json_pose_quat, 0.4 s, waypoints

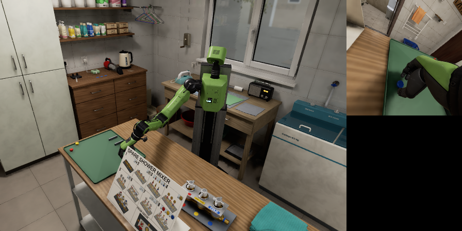R 590 -487 858, 0 0 -100, 49 -87 0, 32, tips 15 23 124, 24 70 125, 6 71 125, -10 40 66. Base. Camera 1661 -21 1775, -87 -15 -47, -19 98 3
{"arm": {"position": [0.590, -0.487, 0.858], "rotation": [0.000, 0.967, 0.254, 0.002], "gripper": 0.032, "thumb": [0.015, 0.023, 0.124], "index": [0.024, 0.070, 0.125], "middle": [0.006, 0.071, 0.125], "ring": [-0.010, 0.040, 0.066]}, "base": [0.000, 0.000, 0.000]}

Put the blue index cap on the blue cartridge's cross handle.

{"arm": {"position": [0.590, -0.487, 0.843], "rotation": [0.000, 0.966, 0.260, 0.000], "middle": [0.006, 0.070, 0.125]}, "base": [0.000, 0.000, 0.001]}
